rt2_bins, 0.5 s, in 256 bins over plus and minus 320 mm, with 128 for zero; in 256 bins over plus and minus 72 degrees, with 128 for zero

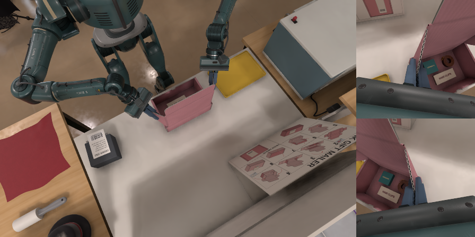R 552 -64 1031, 56 37 -74, 54 -84 -1, 2. L 552 200 1031, 58 -35 -74, -51 -86 1, 2. Base. Camera 845 -88 1826, -29 11 -95, 48 87 -4

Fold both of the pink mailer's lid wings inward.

0 125 138 128 130 126 71 254 125 118 127 126 127 183 255 128 128 128
